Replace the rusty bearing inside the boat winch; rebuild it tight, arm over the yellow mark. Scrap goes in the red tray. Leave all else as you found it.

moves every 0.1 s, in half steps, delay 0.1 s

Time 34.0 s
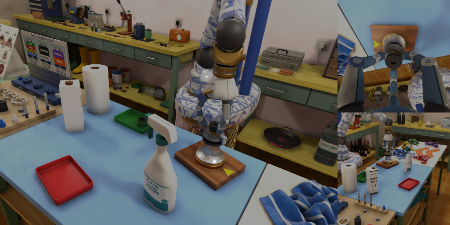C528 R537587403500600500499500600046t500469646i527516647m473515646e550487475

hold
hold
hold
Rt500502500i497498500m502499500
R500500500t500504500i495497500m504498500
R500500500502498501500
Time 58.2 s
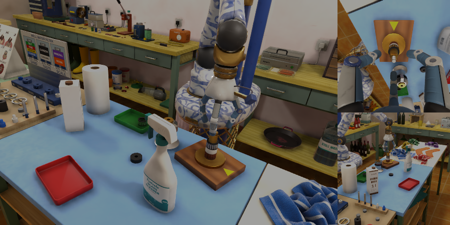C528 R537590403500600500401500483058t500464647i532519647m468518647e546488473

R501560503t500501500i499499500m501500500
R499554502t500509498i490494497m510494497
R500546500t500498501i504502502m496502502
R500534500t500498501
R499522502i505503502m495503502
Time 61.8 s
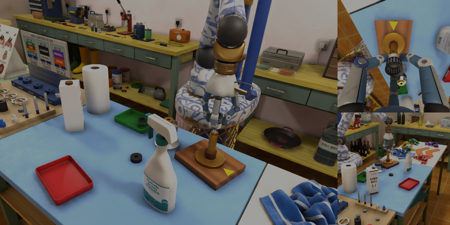C528 R537583403500600500401500484030t500478646i520511646m479512646e546486476

hold
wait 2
R495490502
R486482506
R460482515
R432490525
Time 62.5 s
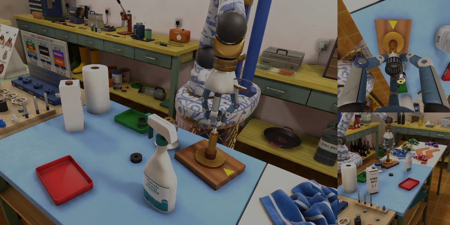C528 R535582403500600500401500484030t500478646i520511646m479512646e545486477

R407502535
R391514540
R382522544
R382526544
R384532545
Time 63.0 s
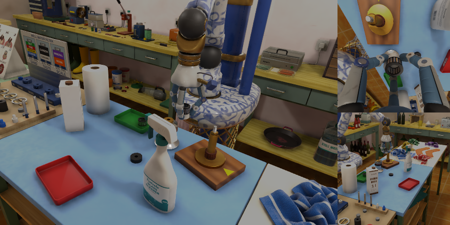C528 R507584414501600500401500484030t500478646i520512646m479512646e537485480

R385540543
R390552541
R395564540
R410580534
R427592527
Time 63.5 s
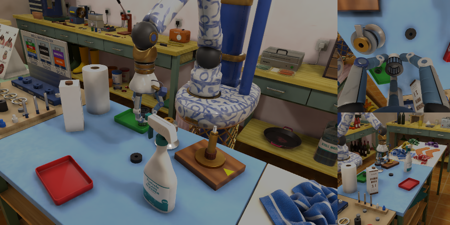C528 R478598426501600500401501484030t500478646i520512646m479512646e524491472

R452592518499502502500
R475580509
R492558503
R497536501
R500520500
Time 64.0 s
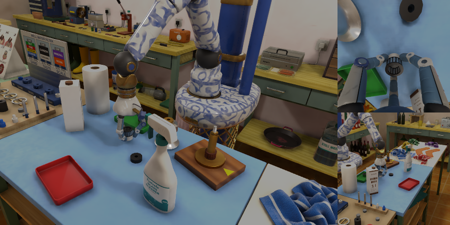C528 R469619429501600500401501484030t500478646i520512646m479512646e515499465

R503512499
hold
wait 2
Rt500507497i490494496m510495496
Rt500503499i497498499m504498499
Rt500499500i501500500m499500500
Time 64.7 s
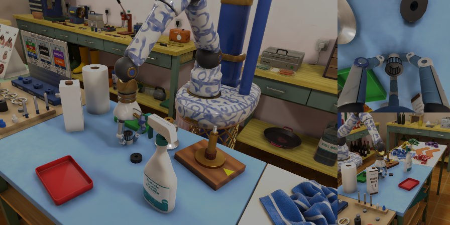C528 R469621429500600500401500484031t500477646i521512646m479512646e514500464

Rt500499500i501501500m499501500
Rt500498500i501501500m498501500
Rt500498500i502501500m498501500
Rt500493500i505503500m495503500
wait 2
Rt500498500
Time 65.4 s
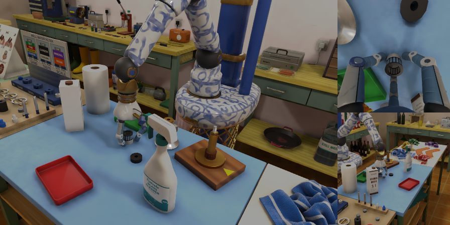C528 R469621429500600500401500484046t500469646i527515646m473516646e514500464

Ri501501500
R500490500
R500474500
R500450500
R503430499
R514416496
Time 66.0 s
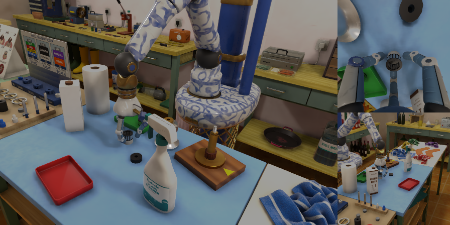C528 R469613429500600500401500484047t500469646i527516646m472516646e518496468

R528414490
R553418481
R576424472
R593436465
R602450461
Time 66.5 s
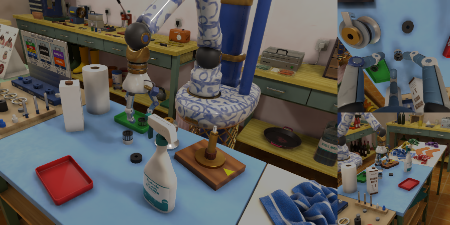C528 R482591424500600500401499484047t500469646i527516646m472516646e531487478

R607462459
R610468459
R612472460
R613478458
R612482460
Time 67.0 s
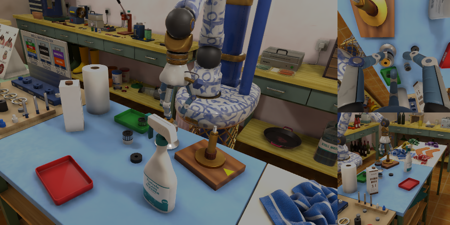C528 R511582413499600500401499485047t500469646i527516646m472516646e540485481

R607488459
R590498466
R569508473499498497500
R542514484
R519516494
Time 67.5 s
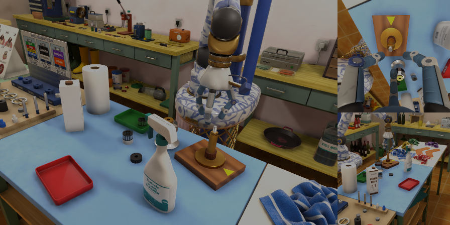C528 R535581403500600500401500484047t500469646i527516646m472516646e545486477

R505510498
R503506499
hold
hold
hold
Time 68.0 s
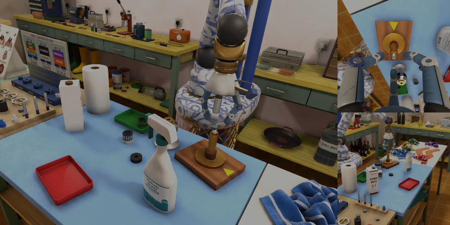C528 R537583403500600500401500484047t500469646i527516646m472516646e545486476

R500512500t500498500i502501500m498501500
R498528499
R498548499t500498500
R500560500
R499568502
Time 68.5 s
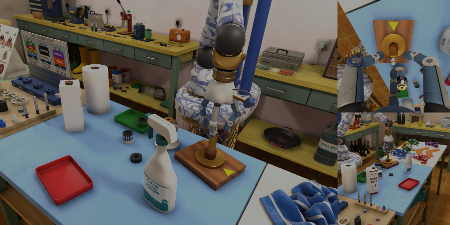C528 R537593403500600500401500484051t500467646i529517646m471517646e545488472

R500568500
R500564500e509518466
R500558500e508518468
R501544503500500500500
R499528502
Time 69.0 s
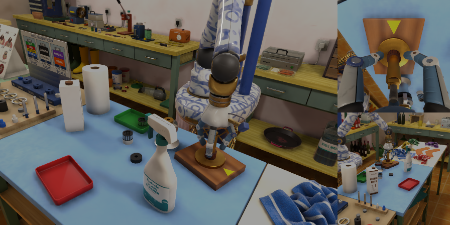C528 R537609403500600500401500484051t500466646i529517646m471517646e546493464

R500512500
hold
R500500500
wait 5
Rt500504500i496498500m504498500
hold
Rt500504500i496498500
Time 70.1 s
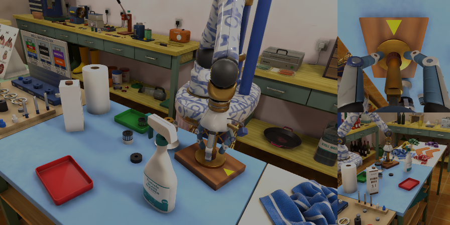C528 R537611403500600500401500484050t500467646i529517646m471517646e546493463

Rt500504500i496498500m504498500
Rt500504500i496498500
Rt500504500i496498500m504498500
Rt500504500i496497500m504498500
Rt500504500i496497500
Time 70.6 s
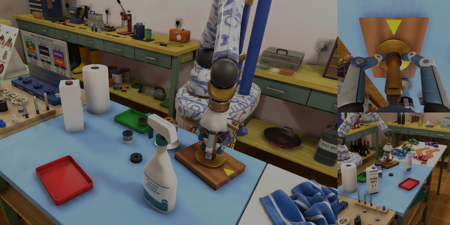C528 R537611403500600500401500484036t500474646i522513646m477513646e546493463

Rt500499500i501500500m504498500
Rt500506498i491495497m508495497
Rt500519491i476486486m524486487
Rt500525487i469483480m528483481
R500494500
R500486500t500523488i472483481m527484482
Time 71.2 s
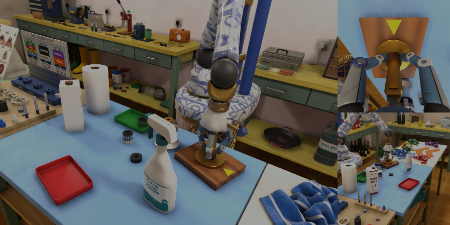C528 R537611403500600500401500484030t500477646i520512646m480511646e546493463

R498470499t500524487i470482479m529483480
R498452499t500527485i467480475m532481476
R499436502t500530482i464478471m535479472
R500422500t500531481i462478469m536478470
R500408500
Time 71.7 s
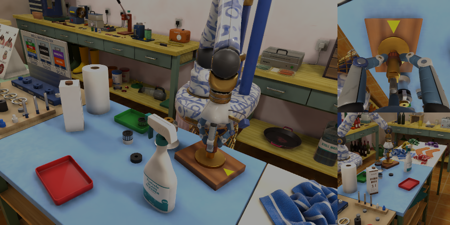C528 R537602403500600500401500484029t500477645i520511646m481512646e546491467

R500408500
R500424500
R500450500
R500474500
R502498501
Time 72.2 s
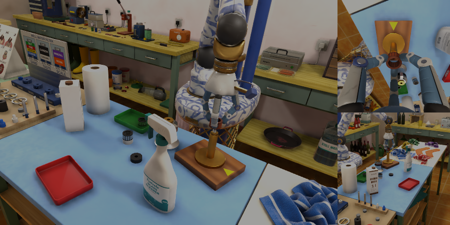C528 R537582403500600500401500484029t500478645i520511646m481512645e546486477

hold
R500504500
hold
hold
R500488500
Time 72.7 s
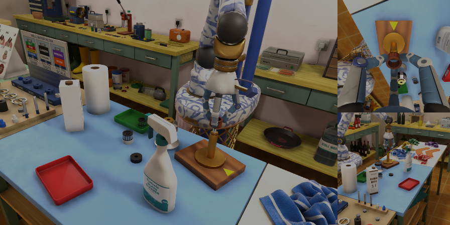C528 R537582403500600500401500484029t500478645i520511646m481512645e546486477

R498470499
R492446498500496500500
R481428497502490501500
R462418491502480501500
R443420484504470502500t500530482i461480469m535477471
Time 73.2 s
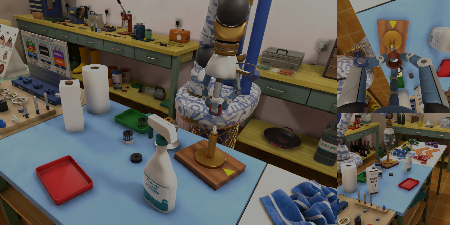C528 R532567402500600501403500476029t500478645i520511646m481512645e545485480

R419434478504456502500
R399452474505446503500
R384472471504438505500
R379488468504434505500
R379502468503434506500
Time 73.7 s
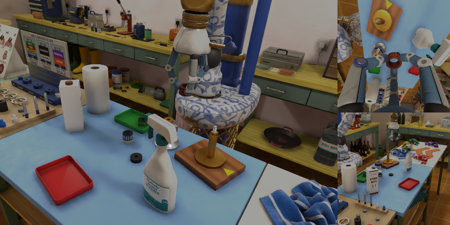C528 R506556395497600504427500432029t500478645i520512646m481512645e536490469

R378512470503434506500
R378520470503434508500
R380526470502434510500
R382534471500434509500
R384540471500436509500
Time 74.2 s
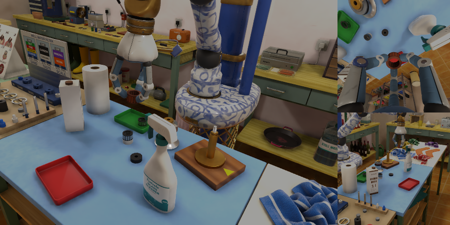C528 R473561388489599503479500402029t500478645i520512646m481512645e520503457

R386552472498440508500
R392562473498442508500
R400572475496444507500
R411584476496450507500
R421596479496458507500
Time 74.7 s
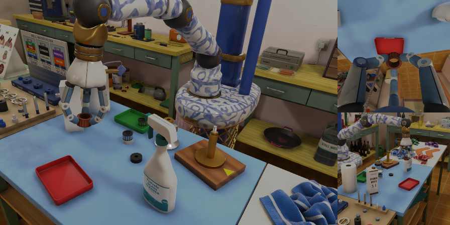C528 R445579381484599495531500405029t500478645i520512646m481512645e503522450

R433606481497464505500
R451614485497472505500
R465614488496480503500
R480602494496488503500
R491584495
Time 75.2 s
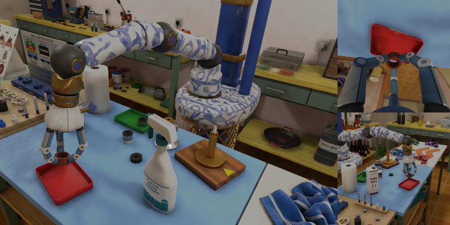C528 R432608379484598490552500415029t500478645i520512646m481512645e494538448

R500556496
R502534496
R501520498500500500500t500528485i464480472m533478474
R501512498t501522489i469484479m527481481
Rt501521490i471485481m525482482
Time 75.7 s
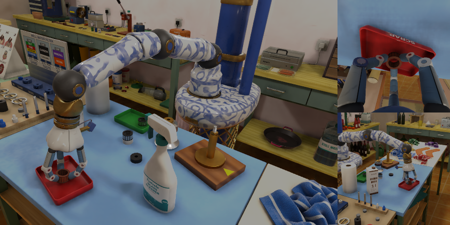C528 R432618378483598490553500415029t500477645i520511646m481511645e493542447

hold
hold
Rt500511496i484492493m514490493
Rt500501500i500500501m501500500
Rt500499500i501500500m500501500
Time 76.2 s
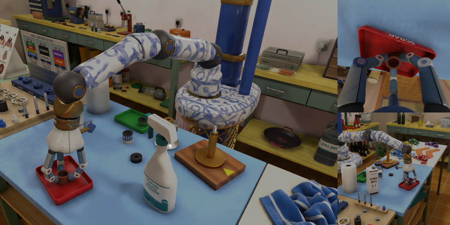C528 R432618378483598490553500415030t500476646i520512646m480511646e493542447

Ri501501500m500501500
Rt500499499i501501499m499501499
Rt500498499i502501499m498501499
Rt500493500i506503500m494503500
hold
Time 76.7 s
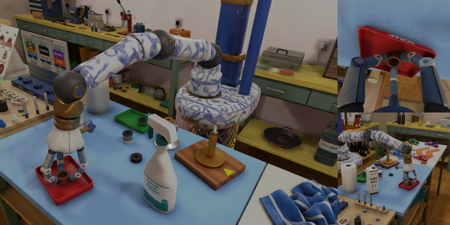C528 R432618378483598490553500415039t500472645i524514646m477514646e493542447

Rt500496501
hold
R500492500
R500480500
R503468504
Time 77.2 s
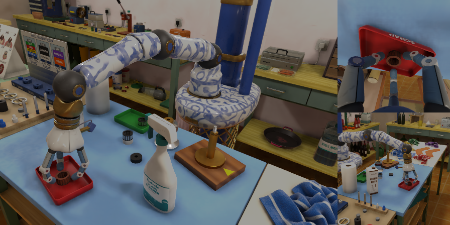C528 R432616378483598490553500415047t500468646i527516646m473516646e493542447

R504458509t500499500
R514454525501502498500
R529458552502504496500
R544466580503506495500
R557472602506508494500
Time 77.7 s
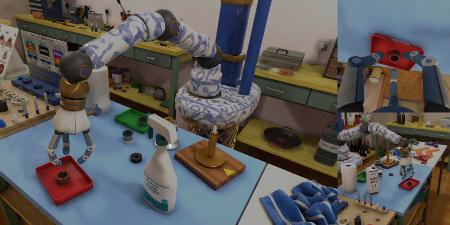C528 R438606388485598491550500414048t500467646i528516646m473516646e497521455

R563480612506508492500
R563486617505508491500
R563490617505508491500
R564494618507510490500
R563496617507510490500
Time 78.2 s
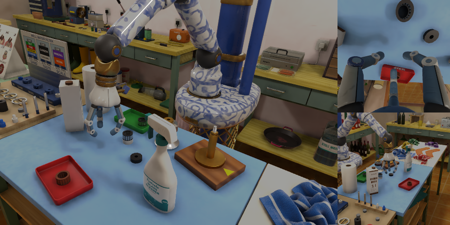C528 R455602419490599495543499410048t500467646i528516646m473516646e509497473

R563498617506508492500
R563502617505508491500
R563506617506510489500
R558512610506508489500
R548518593506506492500
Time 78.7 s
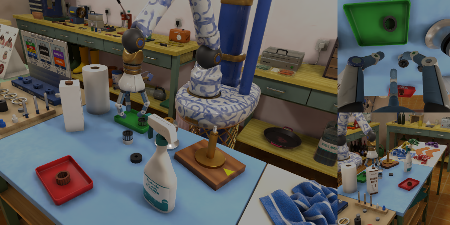C528 R471603447497600498536499407048t500467646i528516646m473516646e518487487

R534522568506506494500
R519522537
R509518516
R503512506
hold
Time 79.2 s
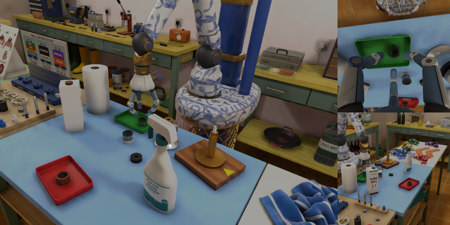C528 R478608460500600500533500406048t500467646i528516646m472516646e522484493

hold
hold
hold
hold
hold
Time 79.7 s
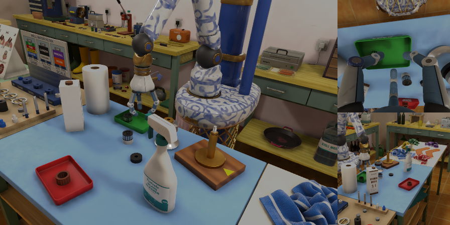C528 R478608460500600500533500406048t500467646i528516646m472516646e522485492

R494500503500508500500
R485500508500520500500
R469500515500538500500
R457502522500552500500
R449502523500558500500
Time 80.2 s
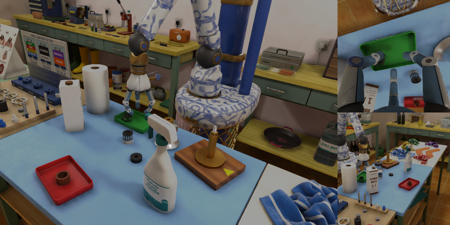C528 R474608462500600500513500401048t500467646i528516646m472516646e520485492

R452502522500558500500
R465500515500542500500
R479500509500524500500
R491500504500512500500
R496500503499506502500
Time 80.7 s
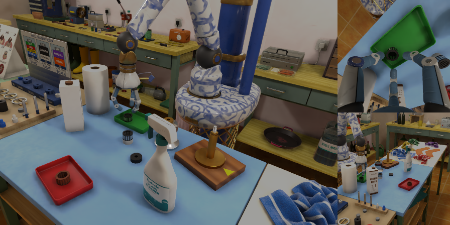C528 R464609467501600500475500403048t500467646i528516646m472516646e515487491

hold
R500500500500500500500
hold
hold
R499510502
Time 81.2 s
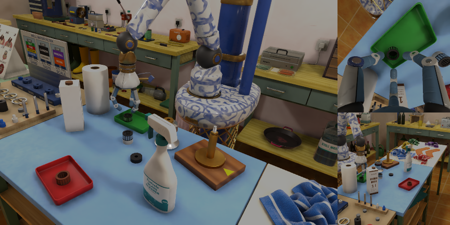C528 R464609467500600500474500404048t500467646i528516646m472516646e515487491

R498522504
R499534502500502500500
R499540502
R500534500
R500524500
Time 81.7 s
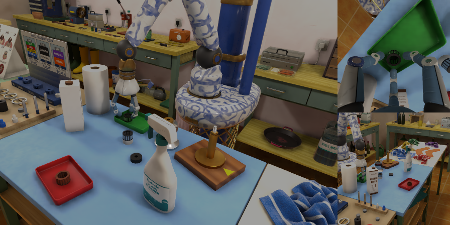C528 R464617467500600500473500404048t500467646i528516646m472516646e510491488

R502512501
hold
hold
hold
Rt500505500i496498500m504498500
hold
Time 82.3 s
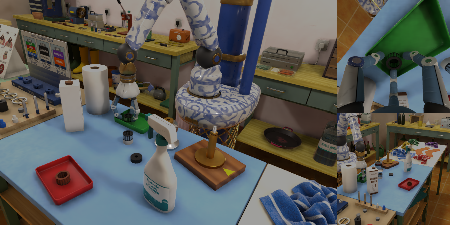C528 R464619467500600500473500404047t500468646i527516646m473515646e509491487

hold
Rt500505500i496498500m504498500
Rt500505500i496498500
Ri496498500m503498500
Rt500505500i496498500m504498500
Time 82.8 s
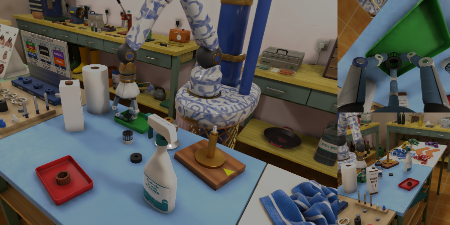C528 R464619467500600500473500404034t500476647i521513647m478513646e509491487

Rt500501500i499499500m501500500
Rt500513494i484490492m516491492
Rt500525486i469482479m530482479
Rt500533479i461477467m539477468
Rt500531481i462478469m537478470
R500492500
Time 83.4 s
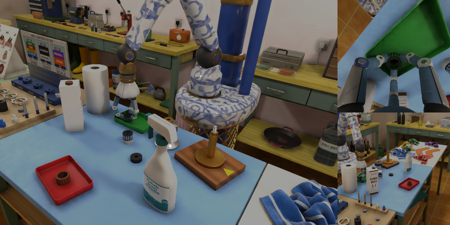C528 R464619467500600500473500404029t500479645i519512646m480512645e509491487

R500480500i463478470
R502462496
R509440491500504500500
R525426479500510500500
R545422463500520500500
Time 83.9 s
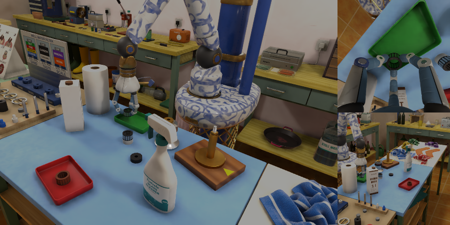C528 R465609466500600500471500404028t500479645i519512645m480511645e518486491

R565428446500528500500
R578436433501534498500
R587446426501538498500
R589456422499540497500
R591464422499540497500
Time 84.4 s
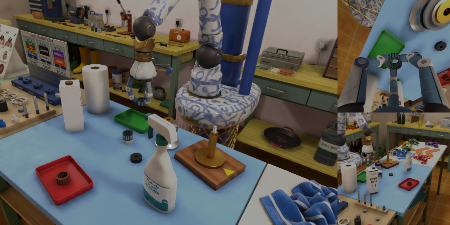C528 R484591449499600501444500417028t500479645i519512645m480511645e533481495

R594468421499542497500
R595472419499542497500
R595474419499542497500i464477470m538480471
R596476417498542499500
R596478417498542499500
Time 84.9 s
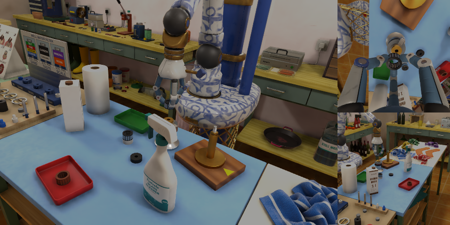C528 R509583427500600500417500444028t500479645i519512645m480512645e538482492

R595482419499542497500
R592488420499540497500
R583496428499536497500
R566506444498530499500
R545516463498520499500
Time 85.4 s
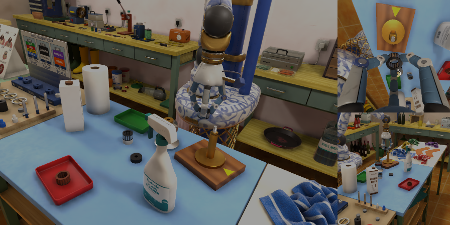C528 R532580407500600501403500477028t500479645i519512645m480512645e540485480

R524524481498510499500
R508528493
R501526498
R498518499
hold
